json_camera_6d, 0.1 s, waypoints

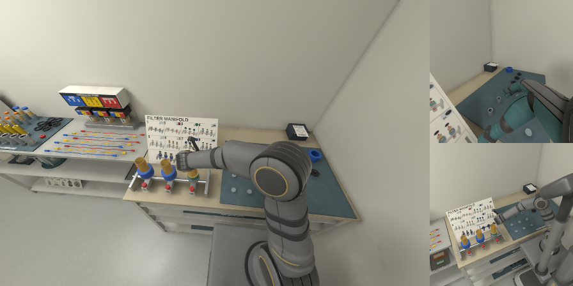R 6 46 676, -1 -1 100, 100 -1 1, 81, tips 13 -9 104, 18 87 105, 4 88 106. Base. Camera 1550, 0 -69 -73
{"arm": {"position": [0.006, 0.046, 0.676], "rotation": [-0.006, -1.000, -0.013, 1.000, -0.006, 0.006], "gripper": 0.081, "thumb": [0.013, -0.009, 0.104], "index": [0.018, 0.087, 0.105], "middle": [0.004, 0.088, 0.106]}, "base": [0.000, 0.000, 0.000]}

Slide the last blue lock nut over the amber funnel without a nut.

{"arm": {"position": [0.063, 0.045, 0.694], "rotation": [-0.008, -1.000, -0.013, 1.000, -0.008, 0.008], "gripper": 0.081, "thumb": [0.013, -0.009, 0.104], "index": [0.019, 0.088, 0.105], "middle": [0.004, 0.088, 0.105]}, "base": [0.000, -0.001, 0.000]}
